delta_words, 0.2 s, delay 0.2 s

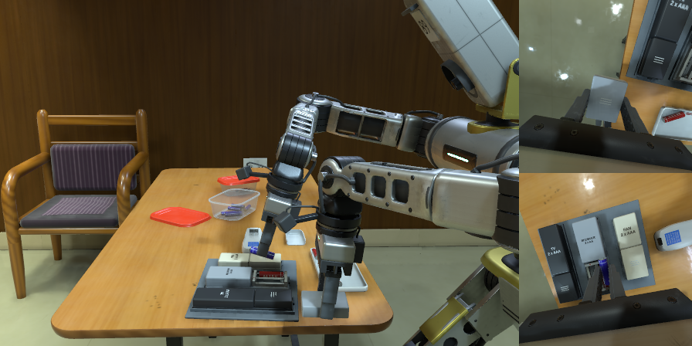R 8 363 875, -29 96 1, 8 1 100, 13. L 106 375 683, -10 99 1, 5 0 100, 53. Base. Camera 438, 0 23 97, 100 0 0

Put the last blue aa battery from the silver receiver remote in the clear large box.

R left 16 up 16 away 91 tipnear 1 cw 4 tipright 4 close 5 L right 0 tipaway 0 close 10 B500500500
